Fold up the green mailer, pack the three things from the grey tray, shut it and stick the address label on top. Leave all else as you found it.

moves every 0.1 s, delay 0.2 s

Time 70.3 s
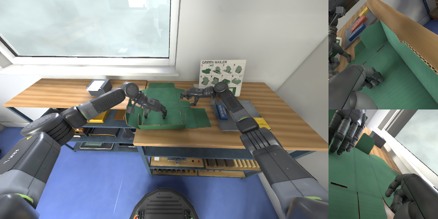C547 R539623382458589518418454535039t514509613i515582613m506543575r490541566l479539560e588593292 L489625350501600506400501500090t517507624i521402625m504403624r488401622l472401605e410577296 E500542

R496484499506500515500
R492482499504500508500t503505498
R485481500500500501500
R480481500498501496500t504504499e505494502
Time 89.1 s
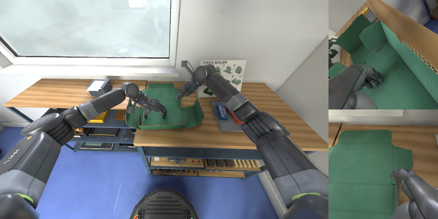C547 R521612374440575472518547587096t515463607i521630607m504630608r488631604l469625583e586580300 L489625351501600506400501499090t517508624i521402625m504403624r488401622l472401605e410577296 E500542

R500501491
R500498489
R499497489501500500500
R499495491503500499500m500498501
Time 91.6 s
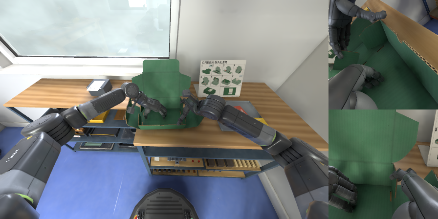C547 R522611344447585507522506597096t515463607i521627609m504633607r488631604l469625583e610590279 L489625351501600506400501500090t517508624i521402625m504403624r488401622l472401605e410577296 E500542

R499508494505500499500i495504497m505489505
R499505497503500500500i495504496
Ri495504496m505488505
Ri495504496m505488506
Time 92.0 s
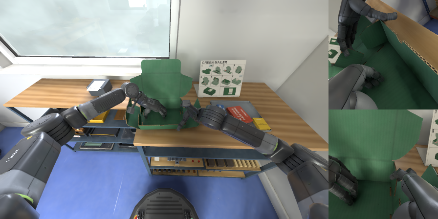C547 R522615341449585513522498598096t515463607i521628609m504633606r488631604l469625583e611592276 L489625351501600506400501500090t517508624i521402625m504403624r488401622l472401605e410577297 E500542

Ri495505496m505487506
hold
R498501498i495506495m505486506
R498501497497500501500m505486507
R498501495495500501500i495506495m505485507
R498501495494499501500
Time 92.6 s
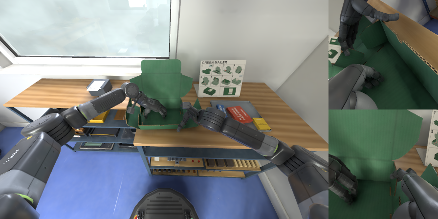C547 R522615340448585512522499598096t515463607i521628608m504633606r488631604l469625583e611592276 L489625351501600506400501500090t517508624i521402625m504403624r488401622l472401605e410577297 E500542

R498502494494499501500i495506494m505484507
R499502495494500502500i495506494
R499502495494500502500m506483508
R499502494494500502500m506482508
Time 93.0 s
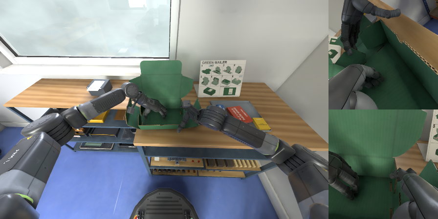C547 R522615338447585507522505597096t515463607i522629607m504633606r488631604l469625583e611592276 L489625351501600506400501500090t517508624i521402625m504403624r488401622l472401605e410577297 E500542

Ri493507494
R498501497497499501500m506482508
Ri492507494m506482508
Ri491507494m506481508
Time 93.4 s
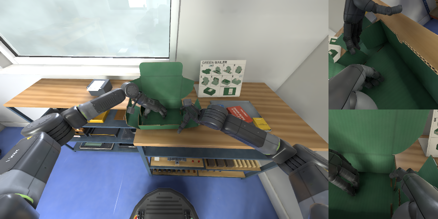C547 R522615337447584503521510597096t515463607i523629607m503632607r488631604l469625583e612591276 L489625351501600506400501500090t517508624i521402625m504403624r488401622l472401605e410577297 E500542

hold
Rt493503503
Rt487513510
Rt488523514i491506494
Rt489519509
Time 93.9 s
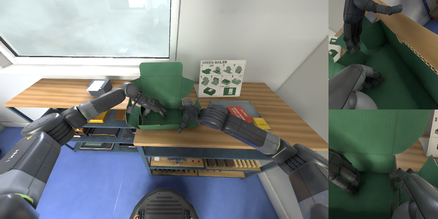C547 R522615337447584503521510597096t509467611i523630608m503632607r488631604l469625583e612591276 L489625351501600506400501500090t517508624i521402625m504403624r488401622l472401605e410577297 E500542

Rt496527508
Rt501535507
Rt504535506
Rt503532502
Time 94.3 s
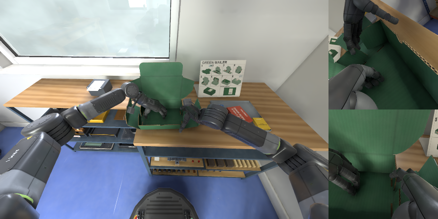C547 R522615337447584503521510597096t500498623i523630608m503632607r488631604l469625583e612591276 L489625351501600506400501500090t517508624i521402625m504403624r488401622l472401605e410577297 E500542

Rt499522499
Rt498508499
Rt498498499m507482507
Rt500495500i491507493m508483507
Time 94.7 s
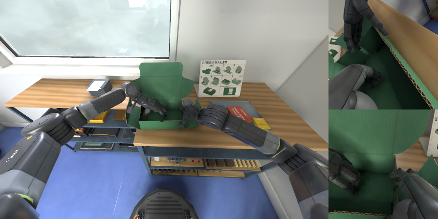C547 R522615336447584502521511597088t501528625i523630608m503632607r488631604l469625583e612591277 L489625351501600506400501500090t516508624i521402625m504403624r488401622l472401605e410577297 E500542

Rt503499501i491508493m508484507
hold
L497513498
R499502500 L497504498499499500500
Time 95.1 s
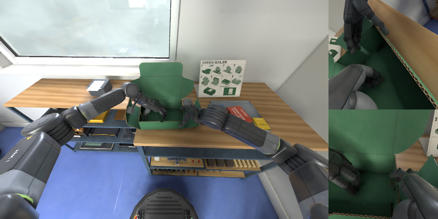C547 R522615336447584502521510597092t502524626i523630607m503632607r488631604l469625583e612591277 L489625351501600506400501500090t516508624i521402625m504403624r488401622l472401605e410577297 E500542

R499503500 L497492497
R499503500 L498480497500498499500
L499472497t499500500
L499480498500499500500
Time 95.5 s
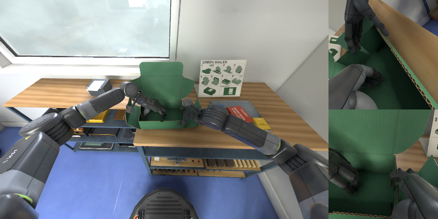C547 R522615336447585503521510597091t503524626i523631607m503632608r488631604l469625583e612591276 L489621349501600505400501498088t516504624i521402625m504401625r488401622l472401605e409576296 E500542

R499503499498500501500 Lt500501500
L500499499
hold
hold
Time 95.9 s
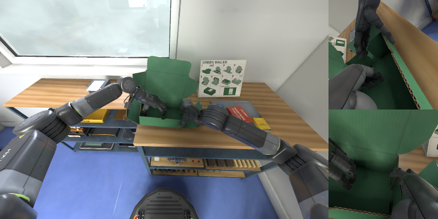C547 R522615336447585503521509597091t504525626i523632606m504630609r488631604l469625583e612591276 L488617349501600505400501497089t515505624i521402625m504401625r488401622l472401605e408574296 E500542

hold
R499502499
L499500500
hold
L499500500
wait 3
L500478499t500495500i500506500m500506500r500505500l501504502e498487503
L499456498t500490500i500511500m500511500r500510500l501509504e497477505
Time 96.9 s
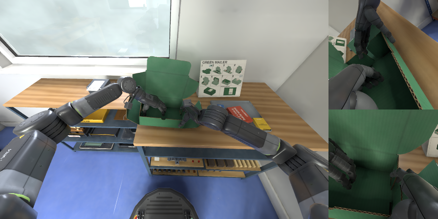C547 R522615336447585503521510597091t504525626i523632606m504630609r488631604l469625583e612591276 L488617349501600505400501497089t515505624i521402625m504401625r488401622l472401605e408574296 E500542

L497443498500500499500t500489500i500513500m500513500r500512500l501510504e496474504
L492447497500500498500t500489500i500512500m500512500r500512500l500511502e494478501
Rt500502500i492502498m506493503 L479453498501499494500t500490499i500513500m500512500r500512500l500511501e483485492
Ri492501498m505496502 L465460498502498491500t500491499i500512500m500512500r500512500l500510500e472492483
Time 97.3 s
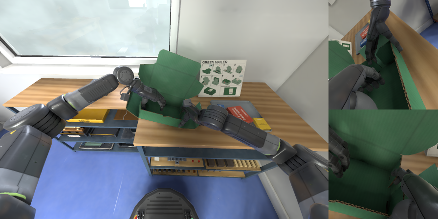C547 R522616336446584502521510597090t504524626i522635604m505623612r488631604l469625583e612592275 L488600349502600505400502497066t515494625i521414625m504413625r488412622l473410609e406564297 E500542

Ri492497501m505501500 L454470497503498488500t500490500i500505500m500506500r500506500l500508499e465501475
Rt500502500i490497501m505502499 L449480497503498486500t500497500i500504500m500505500r500505500l500503500e464507470
Rt500501500i490497502m505503499 L450489498503498484500t500498500m500503500r500503500l500503500e466511467
Ri490497502m505504498 L454496498503497483500t500502500i500501500m500499500r500503500
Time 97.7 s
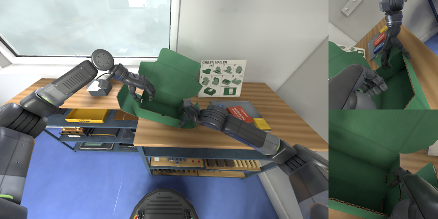C547 R522616336446584502521511597088t504525626i523636603m505620613r488631604l469625583e612591275 L471584348518598510402519495041t515481624i521425625m504425625r488424622l473424609e393564287 E500542

L461503498502497482500t500494500i500503500m500501500
L467507498502497482500t501486498i500507499m500503499
L472511499502497482500t501481496i500510498m500506499
Rm506502499 L474514499502497482500t500503500i500498500m500501500
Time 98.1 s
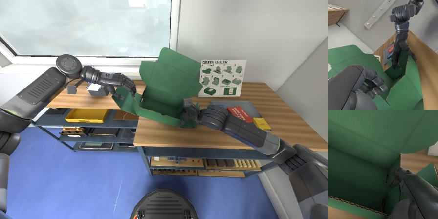C547 R522616336446584502521511597089t504525627i522636603m505621613r488631604l469625583e612591276 L456584348539591514409540492037t515479624i521428625m504426625r488427622l473425609e383570274 E500542

L477517499502497481500t499511502
Rt499501500 L480519499502497481500t499515503
Ri491498501m506501500 L485524499502498482500t499510502
L489529498502499482500e511534490
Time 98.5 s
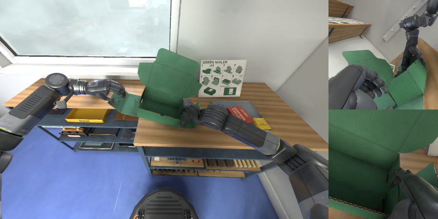C547 R522616336447584502521511597088t504525627i522636603m504621612r488631604l469625583e612591276 L447589348560577519423563490033t515477624i521429625m504429625r488427622l473425609e380579265 E500542

L497536498502500482500e522545494
L505540499502501483500t500501500e533551500
L521530499501504487500t501499499e537544507
L534514500500507492500t501498499e532528512
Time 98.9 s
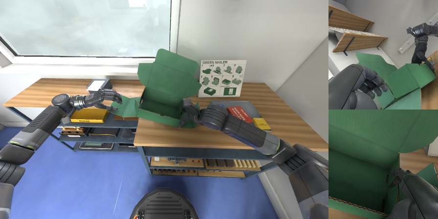C547 R522616336447585502521511597088t503525627i522636604m504621613r488631604l469625583e612591276 L443602348578558522442581492041t514484625i521428625m504428625r488427622l473425609e388596263 E500542

L537502501500507497500t501497499e522512514
L532498501500505500500
L527496500500504502500t500498500
L525496500500503504500
